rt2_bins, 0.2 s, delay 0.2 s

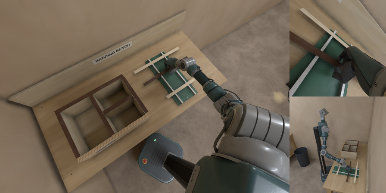R 328 -576 797, -2 0 -100, 89 -45 -1, 8, tips 18 30 106, 18 62 108, 7 44 71, -10 40 63, -21 39 57. Base. Camera 275 -32 1645, 12 -30 -95, -88 -48 4

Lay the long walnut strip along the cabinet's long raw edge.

0 128 128 135 128 128 128 255 128 128 128 128 128 128 128 128 127 128 129 127 128 128 128 128 128 128
